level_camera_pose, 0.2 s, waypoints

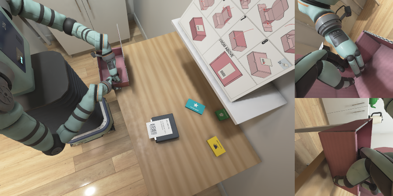R -160 734 389, 58 80 16, -26 0 97, 26, tips 13 20 104, 18 58 106, 3 58 105. L -159 693 416, 24 97 5, -26 1 97, 26, tips 13 -20 105, 19 -59 106, 3 -59 106. Base. Camera 1506, 1 92 39, 100 -1 0
R460683347558580516474500597026t500500500i500500500m500500500 L460673354524597505474501597026t500500500i500500500m500500500 B500500500

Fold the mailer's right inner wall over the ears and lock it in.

R460684347558580516474500597016t500506500i500494500m500495500 L461674354523597506474500597027t500501500i500499500m500499501
